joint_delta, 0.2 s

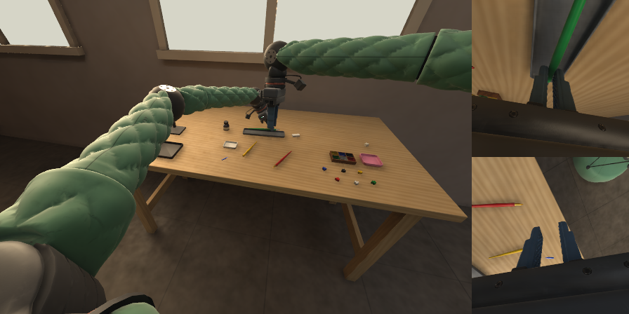R joints 109 8 -100 84 119 -93 166, 732 172 242, -21 -9 -97, -98 5 21, 24. L joints 92 30 -108 52 132 -61 115, 1069 244 42, 14 -52 -85, 96 26 0, 9. Torso joints 571. Camera 145 40 544, 72 34 -61, 42 -91 0

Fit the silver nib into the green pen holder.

R500501500501500500500500 L499500500500499501500491
